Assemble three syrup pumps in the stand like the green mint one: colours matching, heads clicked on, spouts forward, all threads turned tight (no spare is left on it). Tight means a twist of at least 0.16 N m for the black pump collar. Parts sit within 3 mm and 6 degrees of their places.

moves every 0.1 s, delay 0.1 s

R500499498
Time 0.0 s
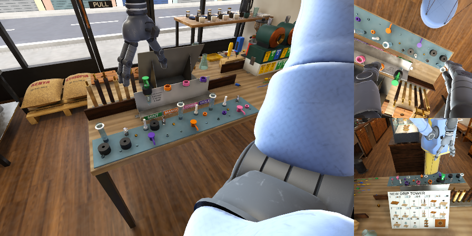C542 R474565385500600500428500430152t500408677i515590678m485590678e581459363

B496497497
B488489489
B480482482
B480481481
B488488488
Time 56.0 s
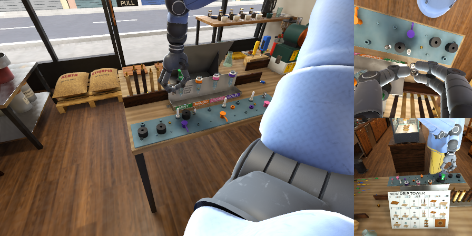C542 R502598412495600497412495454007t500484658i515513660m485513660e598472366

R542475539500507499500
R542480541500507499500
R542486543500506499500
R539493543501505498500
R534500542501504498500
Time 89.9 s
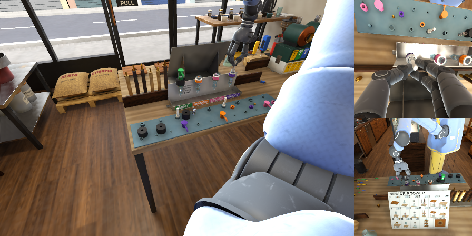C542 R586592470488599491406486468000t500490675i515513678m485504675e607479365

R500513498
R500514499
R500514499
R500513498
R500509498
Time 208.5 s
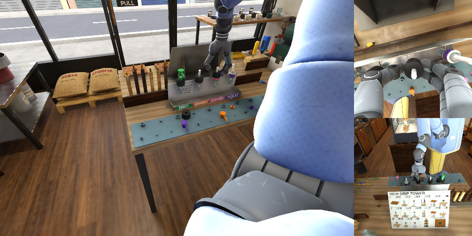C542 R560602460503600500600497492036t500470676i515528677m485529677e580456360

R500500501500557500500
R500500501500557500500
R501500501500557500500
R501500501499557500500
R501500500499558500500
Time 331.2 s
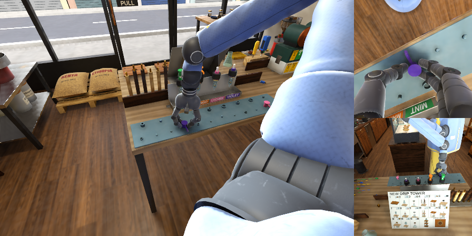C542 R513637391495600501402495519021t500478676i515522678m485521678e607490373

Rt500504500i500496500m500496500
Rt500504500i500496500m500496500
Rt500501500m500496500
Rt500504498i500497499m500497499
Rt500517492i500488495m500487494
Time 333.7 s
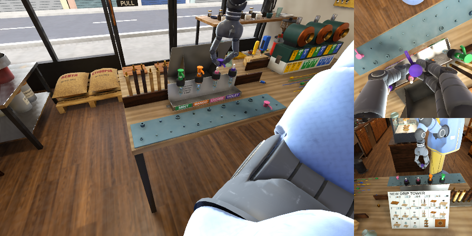C542 R559576439493600500402493519007t500486674i515516677m485515677e619465341

R543485545
R542489543
R540494540
R534500534
R526506526
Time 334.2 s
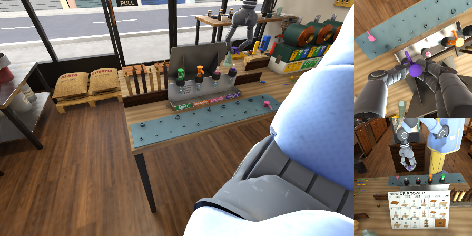C542 R581570461493600500402493519007t500486674i515516677m485515677e610464348

R516511516
R508513507
R502510500
R500504498
Rt500527486i500477489e497502504
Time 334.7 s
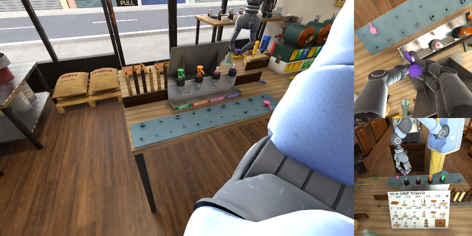C542 R587576468493600501402493519007t500486674i515516677m485515677e608468354

hold
hold
hold
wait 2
R500506498500501500500
R500513498500502500500
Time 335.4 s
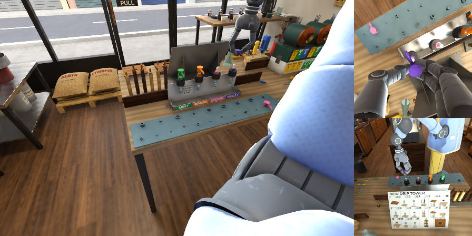C542 R587576468494600501402493519007t500486674i515516677m485515677e608467354

R500520498
R500520499500501501500
R500518498
R500513498
R500508498
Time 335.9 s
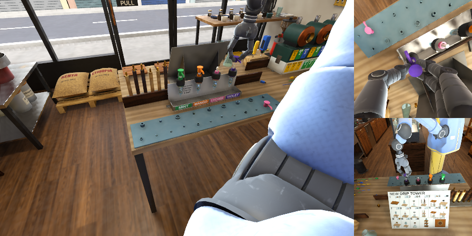C542 R587586468493600501403493521007t500486674i515516677m485515677e612473356

R500505498
R500504498
R500504498
R500505498
R500507499
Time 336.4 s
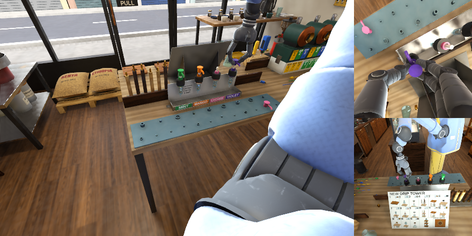C542 R587589468493600501403493521007t500486674i515516676m485515677e613475357

R500507499
hold
hold
hold
R500506498
R500509498
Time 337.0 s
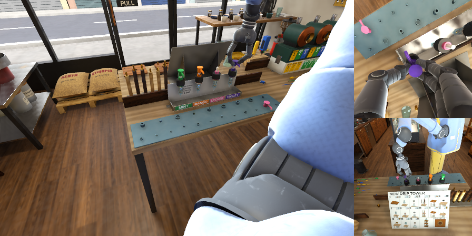C542 R587591468493600501403493521007t500486674i515516676m485515676e614476358

R500512498
R500514498t500528485i500478491
hold
hold
hold
R500506498
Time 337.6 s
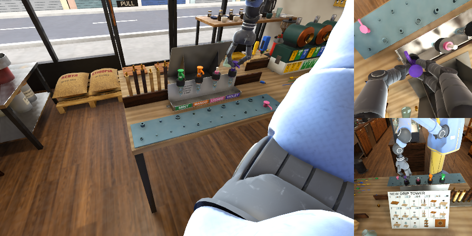C542 R588592468493600502403492521006t500486674i515516676m485515676e614477359

R500504498
R500502498
R499500498
hold
hold
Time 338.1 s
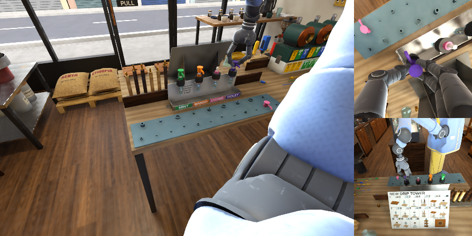C542 R587592468493600501403493521007t500486674i515516676m485515677e614477358

R500500498
hold
hold
R500500498t500514494i500488496m500488496
R500499498t500499500i500499500m500499500
Rt500499500i500501500m500501500
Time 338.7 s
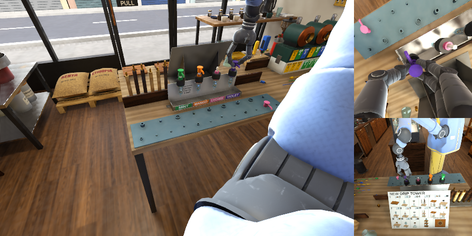C542 R587592468493600501403493521008t500485675i515516677m485515677e614476358

Rt500498500i500503500m500502500
Rt500498500i500504500m500504500
Rt500491500i500508500m500509500
Rt500487501i500512501m500512501
Rt500490501i500508501m500509501
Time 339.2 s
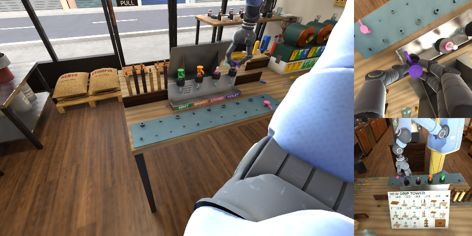C542 R587592468493600501403493521023t500478675i515523677m485522677e614476357

Rt500495501
Rm500501500
R500497498
R500489498
R500479498
R501474497
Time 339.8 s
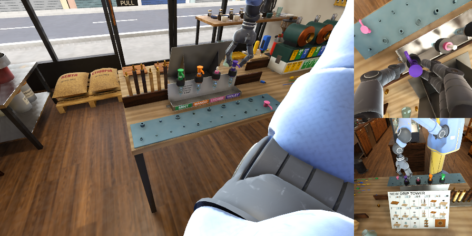C542 R587591467493600501403493521036t500470676i515529678m485529678e614476357

R504475495
R513483488
R524492481e511496486
R536503472500499499500
R543510467
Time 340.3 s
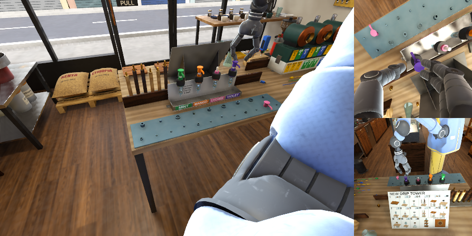C542 R593582463493600501403493521036t500470676i515529678m485529678e615471351

R544517464
R545523464
R543528466500499499500e525509480
R540532468
R537537469
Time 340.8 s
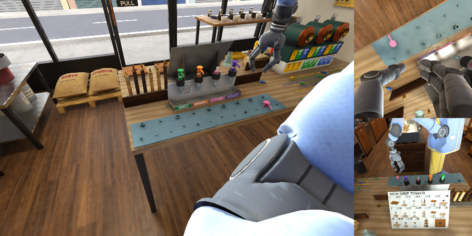C542 R615592446493600502402493520036t500470676i515529678m485529678e631473336

R535542472499500499500
R529544477
R521543483500499498500
R512539489
R506532493
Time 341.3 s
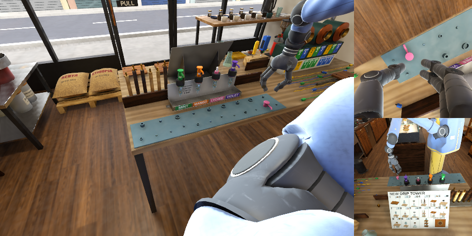C542 R631614434494600501402494519036t500470676i515529678m485529678e641480330

R502522497
R501514498
R499506499
R499501499
hold
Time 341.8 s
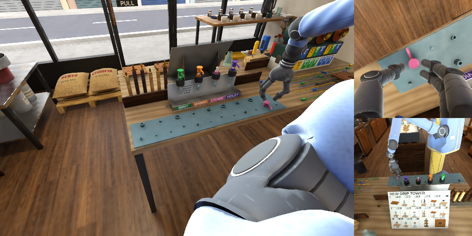C542 R633626432495600501402495519036t500470676i515529678m485529678e643486332

hold
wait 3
R500505499
R500513499
R500519499
R499519499
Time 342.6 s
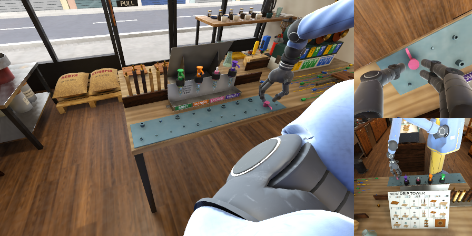C542 R633629432495600501402495519036t500470676i515529678m485529678e644487333

R499515499
R500510498
R500504498
hold
hold
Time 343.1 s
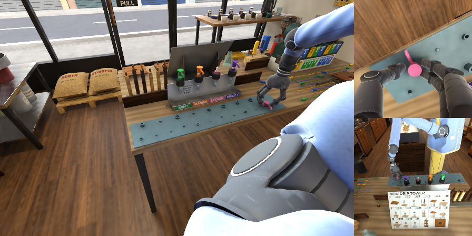C542 R633637432495600501402495519036t500470676i515529678m485529678e645491335

Rt500503500i500496500m500496500
Rt500504500m500495500
Ri500495500
Rt500504500i500495500m500495500
Rt500504500i500496500m500495500
Ri500495500m500495500
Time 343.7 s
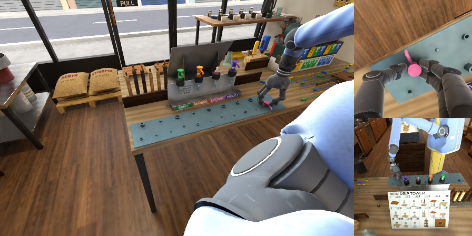C542 R633637432495600501402495519026t500475676i515524678m485523678e645491335

Rt500504500i500495500m500495500
Ri500495500m500495500
Rt500504500i500495500m500495500
Rt500504500i500495500m500495500
Rt500499500i500499500m500499500
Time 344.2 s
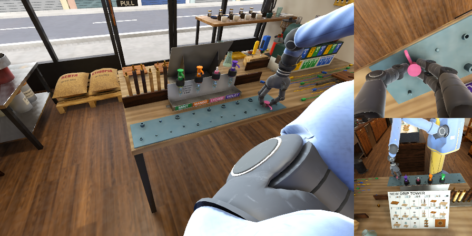C542 R633637432495600501402495519014t500480676i515517678m485516678e645491335

Rt500511495i500492496m500491496
Rt500523489i500482492m500482492
Rt500532483i500476488m500475488
R500497499t500529485
R500491499t500529485i500476489
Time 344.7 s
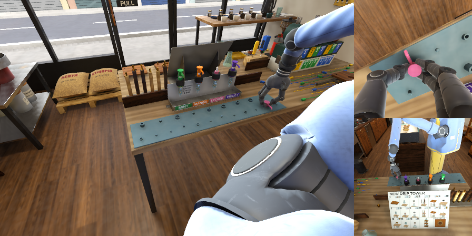C542 R633637432495600501402495519008t500483675i515514677m485513677e645491335

R500482499t500528485
R498471499
R495461500
R488450503
R480444506500500501500e486478498
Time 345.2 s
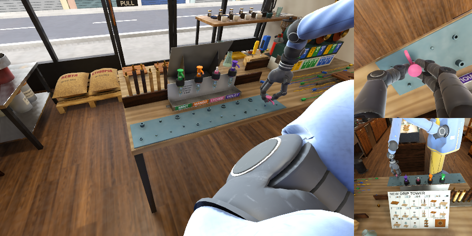C542 R632626432496600501402495519007t500484675i515514677m485513677e643486332

R471443509
R465446511
R460451514
R456454516
R452458516
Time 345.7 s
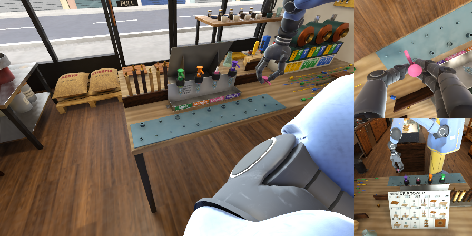C542 R617599438495600502402495519007t500484675i515514677m485513677e635474331

R449461516
R447464518500500501500e473490522
R446468519e471491524
R445472518e470494525
R444475519e470496526
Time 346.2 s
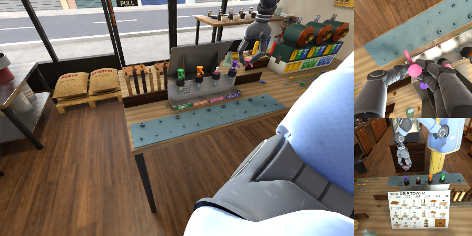C542 R591579448495600501402495519007t500484675i515514677m485513677e622466339

R447482517500500502500e471498526
R453488516
R462496512
R473503508
R486508504
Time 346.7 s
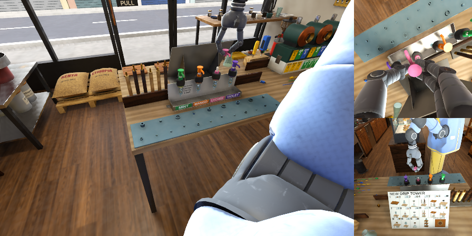C542 R565572457494600501402494519007t500484675i515514677m485513677e607463350

R495510500
R499506498
hold
hold
hold
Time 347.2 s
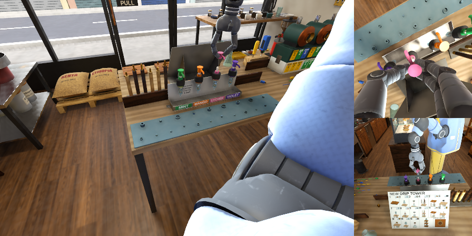C542 R561576459493600501402493519007t500484675i515514677m485513677e607466353

hold
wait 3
R500506499
R500514499499500500500
R500520499
R500520499
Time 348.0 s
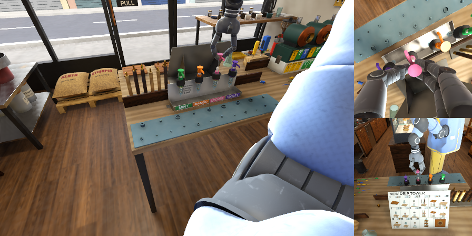C542 R561579459493600501402493519007t500484675i515514677m485513677e607467355

R500517498
R500512498
R499508498
R499506498
R500505498
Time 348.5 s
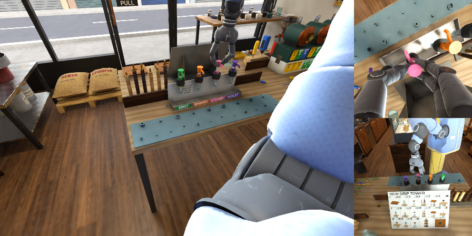C542 R561588459493600500402494519007t500484675i515514677m485513677e609472357

R500505499
R500505499
R500507499
hold
hold
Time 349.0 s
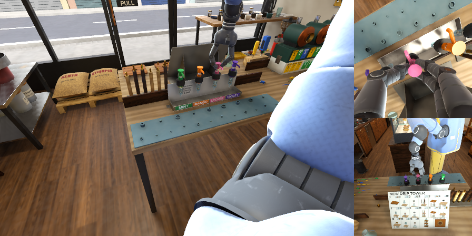C542 R561591459493600500402493519007t500484674i515514677m485513677e610474358

hold
R501506498
R501509497
R501511498t500527486i500475488m500476488
R501512498t500528485i500476489m500477489
hold
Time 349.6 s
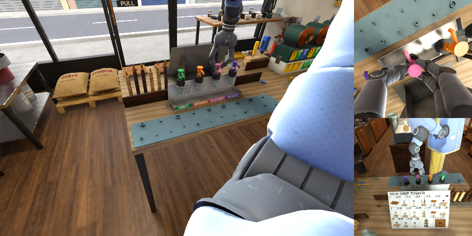C542 R561592459493600500402493519007t500484674i515514677m485513677e611475359

hold
hold
R500506498
R500503498e495500504
R500502498e495499503
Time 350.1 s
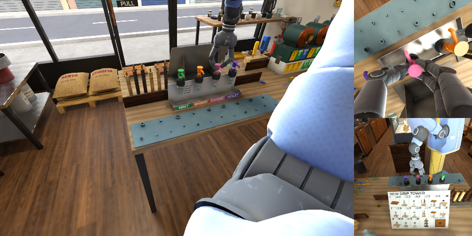C542 R561592460493600500402493519007t500484674i515514677m485513677e611475359

R501500498e497501503
Re499503504
R501500498
hold
hold
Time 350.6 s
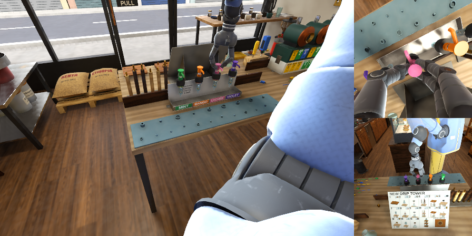C542 R561592459493600500402493519007t500484674i515514677m485513677e610473358

R500499498500500499500t500521490i500482492m500482492
Rt500507497i500493498m500494498
Rt500499500i500501500m500501500
Rt500498500i500502500m500502500
Rt500498500i500503500m500503500
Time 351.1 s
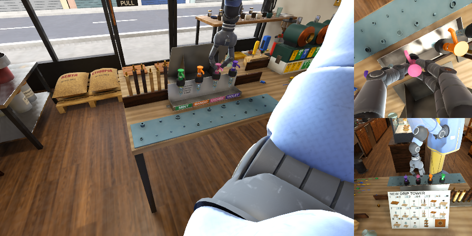C542 R561592459494600500402494519011t500482675i515516677m485514677e609473358

Rt500497500i500504500m500504500
Rt500488501i500512500m500514500
Ri500513500m500514500
Rt500493502i500508501m500509501
Rt500498501
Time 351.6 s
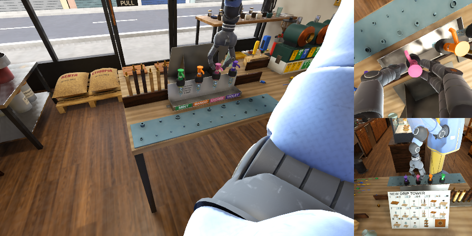C542 R561592459494600500402494519035t500471676i515528677m485528677e609473358

R500496498t500495501i500505501m500505501
R500489498t500486500i500513500m500513500
R500480498t500484500i500515500m500515500
R500468497
R501458494
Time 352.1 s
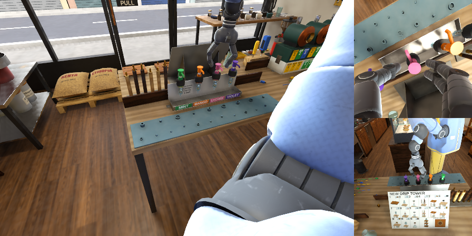C542 R561587459494600500402494519063t500456677i515542678m485542678e609471357

R504452485500500499500
R508452475500500498500
R512455465500500497500m500501500
R514461459499500497500
R514470458499500497500
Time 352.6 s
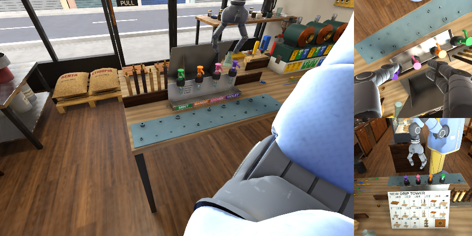C542 R565564448497600501402496519069t500453677i515545678m485545678e609459344

R514478459499500497500e508485469
R512487464e509490474
R510495470
R506502480
R503505489
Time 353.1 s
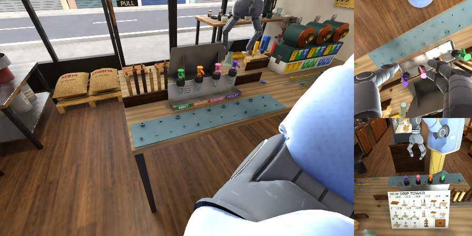C542 R571556430499600501402499519069t500453677i515545678m485545678e615452327

R501504495
hold
hold
hold
hold
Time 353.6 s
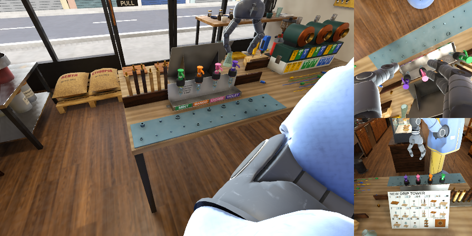C542 R572558428500600500402500519069t500453677i515545678m485545678e617453326

hold
hold
hold
hold
hold
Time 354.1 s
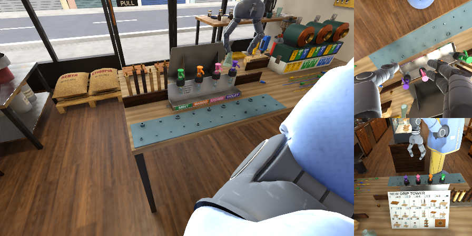C542 R572558428500600500402500519069t500453677i515545678m485545678e617453326

done
